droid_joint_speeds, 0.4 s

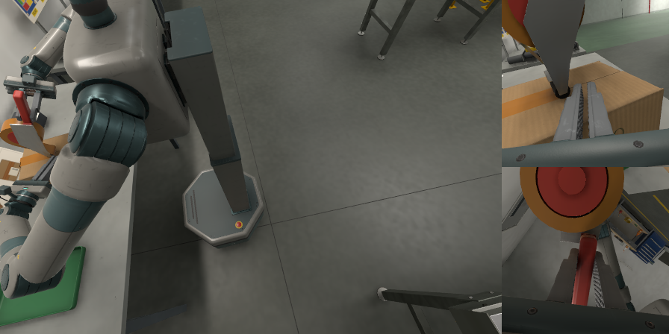R joints 66 62 -86 108 -9 46 45, 514 -127 328, -5 100 -7, -85 -8 -52, 22. L joints 53 26 -79 74 -30 56 -103, 558 -74 143, -27 -95 -14, -96 28 -1, 8. Torso joints 807. Base. Camera -153 550 840, -7 -48 -88, -97 24 -5

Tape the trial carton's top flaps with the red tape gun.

[-0.45, 0.37, 0.13, 0.56, -0.02, -0.23, -0.69, 1.00, 0.00, 0.00, 0.00, 0.00, 0.00, 0.00, 0.00, 0.93, 0.000, 0.000, 0.000, 0.000]
